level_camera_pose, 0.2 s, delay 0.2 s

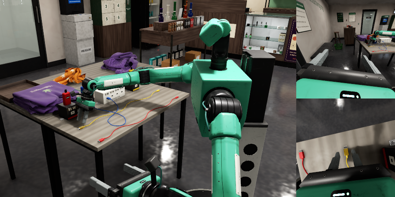R -375 718 1374, -24 93 -29, -77 0 64, 38. L -93 470 585, -77 7 64, 64 21 74, 110. Base. Camera 772, 0 39 92, 100 -1 0
R406680593476593471423500564038 L477618396423507564564521574110 B500500500

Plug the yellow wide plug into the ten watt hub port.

R406689593
